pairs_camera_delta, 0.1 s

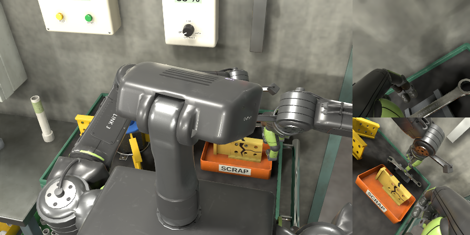R 218 77 890, 5 78 62, 2 -62 78, 14, tips 17 26 107, 18 68 108, 6 43 74, -10 41 66, -21 39 59. L 197 -7 1208, 4 77 64, -11 64 -76, 39, tips 15 -20 125, 24 -74 125, 7 -74 125, -10 -40 66, -21 -40 59. Base. Camera 1762, -6 -79 -62

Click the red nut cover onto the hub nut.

R: position x=+0 y=+0 z=+0 grip=-1 thumb thumb_x=+0 thumb_y=+0 thumb_z=+0 index index_x=+0 index_y=+0 index_z=+0 middle middle_x=+0 middle_y=+0 middle_z=-1 ring ring_x=+0 ring_y=+0 ring_z=-1 little little_x=+0 little_y=+0 little_z=+0 | L: position x=-21 y=-28 z=-28 rotation rx=-0.1 ry=+0.0 rz=+0.0 grip=+3 thumb thumb_x=+0 thumb_y=+1 thumb_z=+0 index index_x=+0 index_y=-2 index_z=+0 middle middle_x=+0 middle_y=-1 middle_z=+0 ring ring_x=+0 ring_y=+0 ring_z=+0 little little_x=+0 little_y=+0 little_z=+0 | base forward=+0 left=+0 turn_left=+0.0
